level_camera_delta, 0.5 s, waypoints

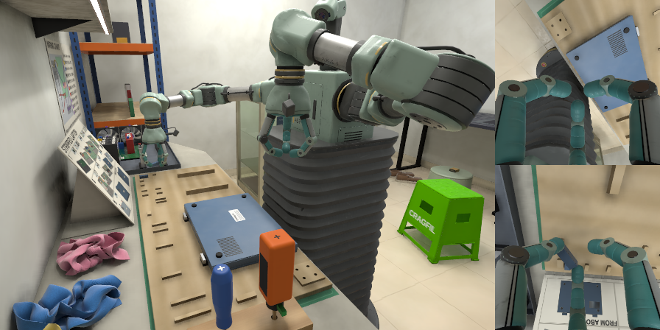R -375 390 1134, 0 100 1, -3 1 -100, 37, tips 0 -28 147, 20 12 146, -24 14 147. L 83 190 599, 0 100 0, -92 0 -38, 19, tips 0 17 132, 15 -9 133, -15 -9 133. Base. Camera 467, 0 33 94, 100 0 0

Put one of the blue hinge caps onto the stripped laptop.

R533499428503406498498t500502499i501500500m501499500 L500500500500500500499t500500500i500500500m500500500 B500500500
